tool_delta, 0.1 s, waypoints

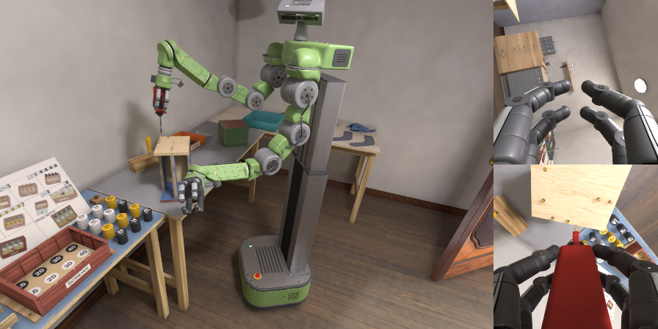R -394 335 1175, -23 97 -10, 40 0 -92, 35, tips 18 -24 146, 18 26 146, -18 26 146, -18 -25 146. L -142 447 592, 8 -21 -97, -20 -96 19, 11, tips 18 14 147, 18 -14 146, -18 -14 147, -18 14 146. Base. Camera 1620, 2 47 88, 100 -5 0

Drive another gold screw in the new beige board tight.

R495496504499501500486t500539479i500447466m500447465r500552466 L494500498500500500501t500500500i500500500m500500500r500500500 B501499500
